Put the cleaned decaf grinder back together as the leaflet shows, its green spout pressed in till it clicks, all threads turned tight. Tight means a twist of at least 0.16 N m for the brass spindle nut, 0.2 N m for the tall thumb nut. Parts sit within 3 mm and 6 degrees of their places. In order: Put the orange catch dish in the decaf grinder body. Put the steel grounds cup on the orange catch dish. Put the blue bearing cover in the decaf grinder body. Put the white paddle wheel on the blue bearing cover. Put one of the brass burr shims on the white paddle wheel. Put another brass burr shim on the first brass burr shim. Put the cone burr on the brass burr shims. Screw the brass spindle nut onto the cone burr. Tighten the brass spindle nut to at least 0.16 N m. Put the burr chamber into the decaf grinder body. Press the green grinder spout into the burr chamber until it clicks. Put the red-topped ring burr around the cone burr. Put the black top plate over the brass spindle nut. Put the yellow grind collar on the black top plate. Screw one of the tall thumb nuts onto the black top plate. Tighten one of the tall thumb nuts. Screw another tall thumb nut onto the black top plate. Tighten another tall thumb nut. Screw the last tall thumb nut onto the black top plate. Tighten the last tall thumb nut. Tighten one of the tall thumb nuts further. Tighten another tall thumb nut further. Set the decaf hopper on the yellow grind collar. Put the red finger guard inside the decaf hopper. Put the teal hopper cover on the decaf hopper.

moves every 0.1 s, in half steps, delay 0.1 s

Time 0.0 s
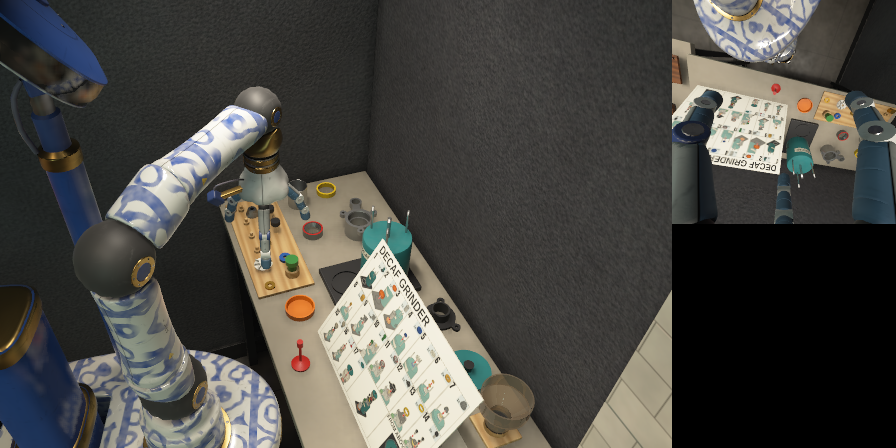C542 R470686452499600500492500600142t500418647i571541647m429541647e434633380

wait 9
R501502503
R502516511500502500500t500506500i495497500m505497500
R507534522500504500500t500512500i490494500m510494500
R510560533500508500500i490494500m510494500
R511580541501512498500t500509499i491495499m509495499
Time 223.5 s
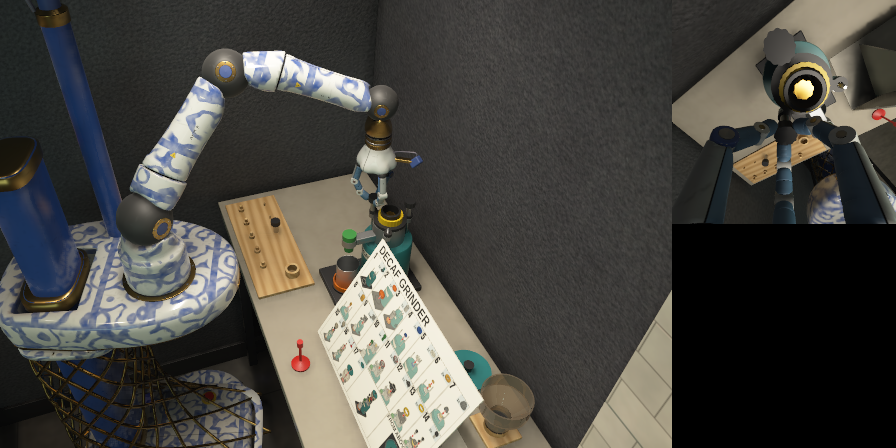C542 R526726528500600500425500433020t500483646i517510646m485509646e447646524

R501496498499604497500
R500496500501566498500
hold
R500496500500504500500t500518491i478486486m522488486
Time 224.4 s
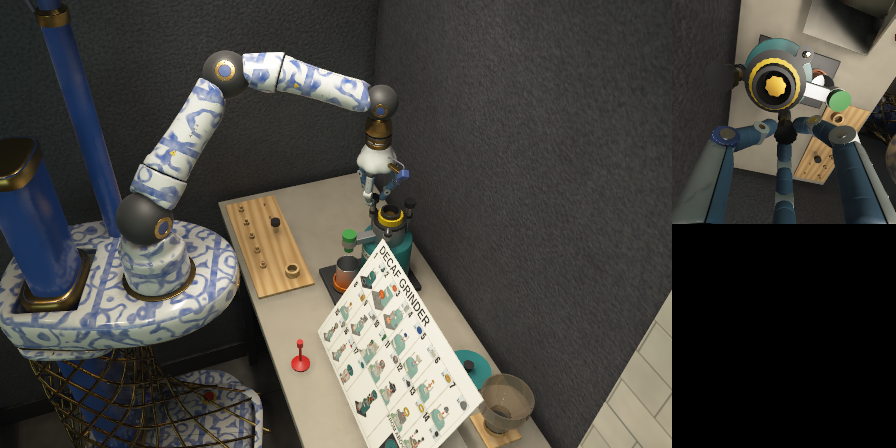C542 R526726528500600500401500487021t500483646i518510646m485509646e446649528

R498498499500476500500t500499500i501500500m499501500
R498498499500462500500t500498500i501500500m499501500
R501498498499434502500t500498500i502500500m499501500
R501500498499408502500t500494500i504502500m496503500e504488483
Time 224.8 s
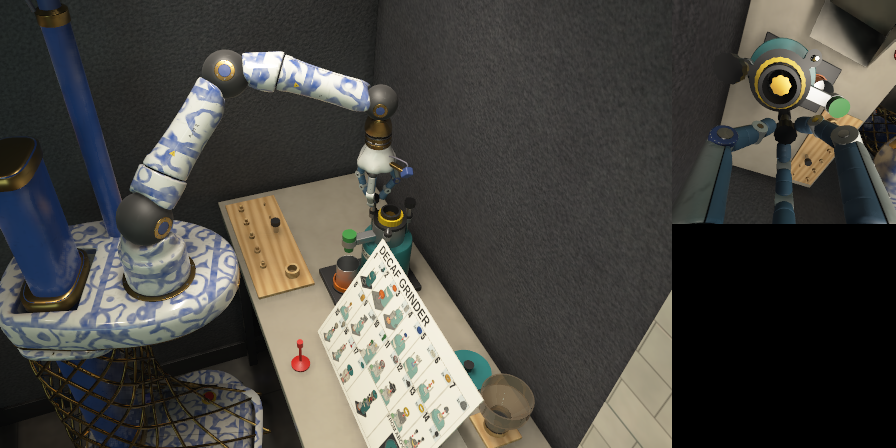C542 R526726528500600500404500470025t500481647i519512647m483510647e446648527

R500500500499396502500m495503500
R498500499499392502500i502501500
R499500497499392502500t500498500
R499500497501392503500
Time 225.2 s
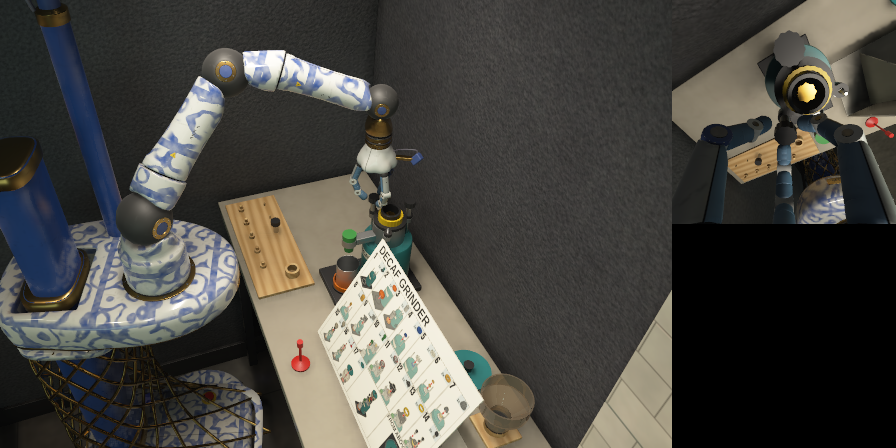C542 R526725528500600500448500415035t500475647i523513647m478513647e447645523

R500500500501392503500
R500498500500392500500
R500500500500392500500e503492481
R500500500499392502500
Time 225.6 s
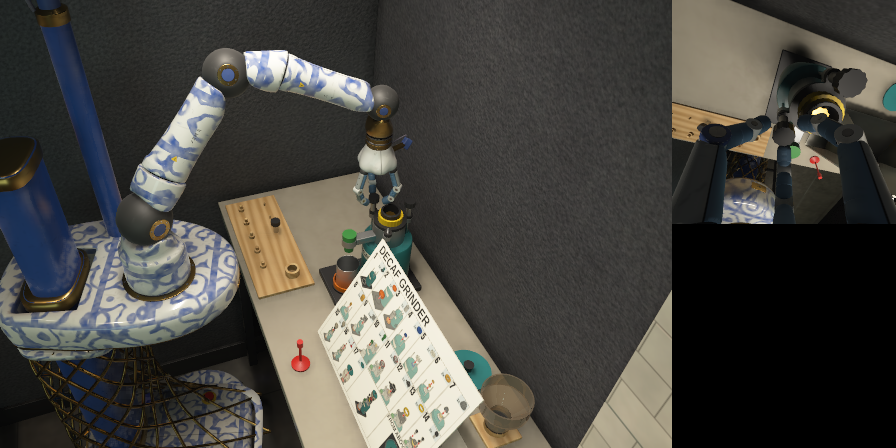C542 R526726527500600500524500403036t500474647i523513647m477513647e448642517

R500500500499392502500
R500498500501392503500
R498498499501392503500
R500500500499392502500
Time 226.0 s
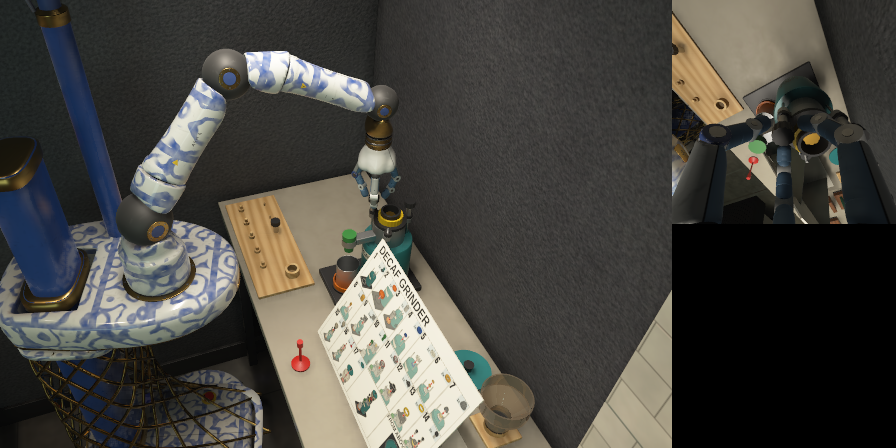C542 R526725527500600500586500449036t500474647i523513647m477513647e449641512

R500500500499394502500
R501500498499394502500
R501500498501392503500
R498500499501392503500e505496484
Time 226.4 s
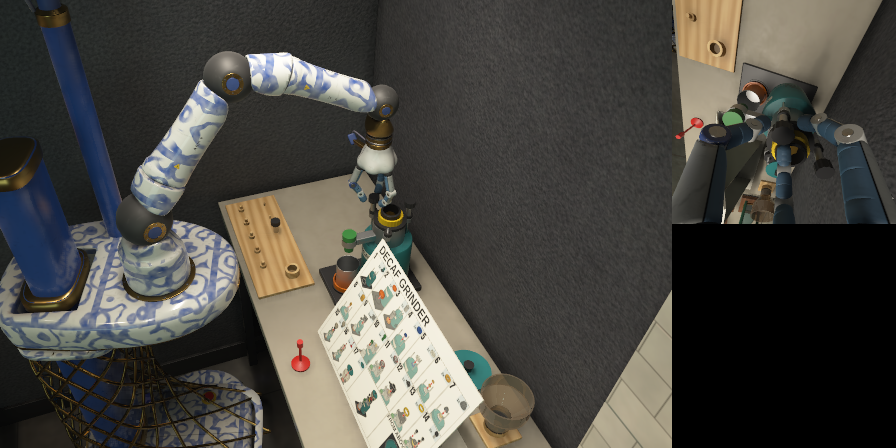C542 R526725527500600499597500525036t500474647i523513647m477513647e451639507

R498500499500392500500
R499500502500392500500
R500500500499392502500
R501500498499392502500
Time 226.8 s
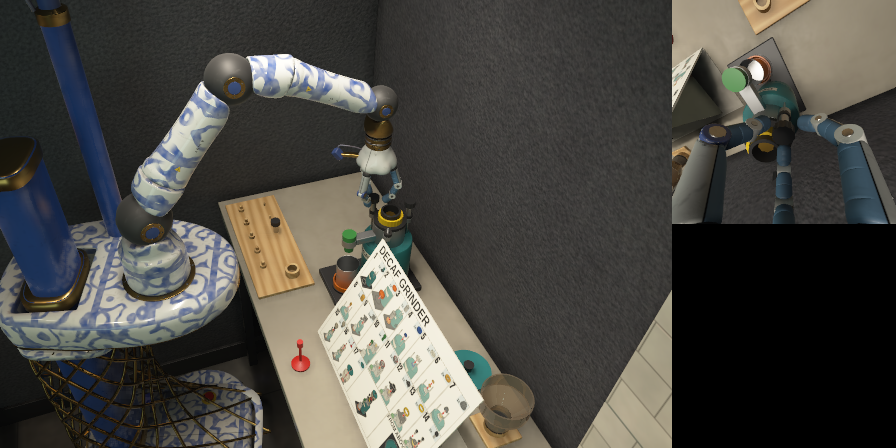C542 R526726527500600500551500586036t500474647i523513647m477513647e452638504

R500500500499392502500
R500498500499392502500
R500498500500392500500
R498500499502392501500
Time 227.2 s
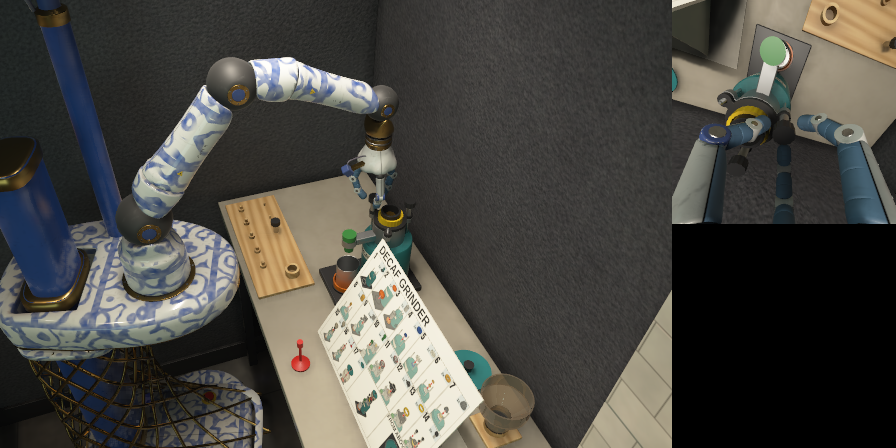C542 R526725527500600499474501597036t500474647i523513647m477513647e454638499

R498500499499392502500
R500500500499400502500e505502489
R500500500500436500500
hold
